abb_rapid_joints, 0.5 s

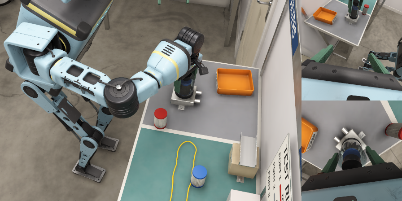R joints 119 20 -83 89 -90 98 94, 527 -67 85, 0 -1 -100, -42 -91 1, 83. L joints 44 54 22 132 -71 96 -20, 374 286 180, 28 -71 -64, -94 -35 -1, 110. Torso joints 394. Camera 673 -922 1028, -20 60 -77, 95 32 0
T_ROB_R: MoveAbsJ [118.5,20.1,-82.7,88.9,-89.7,98.2,93.9], vmax, fine, tool0;
T_ROB_R: g_MoveTo 82.6;
T_ROB_L: MoveAbsJ [44.3,54.3,21.7,131.7,-71.2,95.7,-19.9], vmax, fine, tool0;
T_ROB_L: g_MoveTo 110.0;
Set_torso [393.6];

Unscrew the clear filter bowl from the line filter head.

T_ROB_R: MoveAbsJ [119.2,20.3,-83.4,89.1,-89.1,97.5,128.4], vmax, fine, tool0;
T_ROB_R: g_MoveTo 57.6;
T_ROB_L: MoveAbsJ [44.5,54.4,21.6,131.7,-71.1,95.7,-19.8], vmax, fine, tool0;
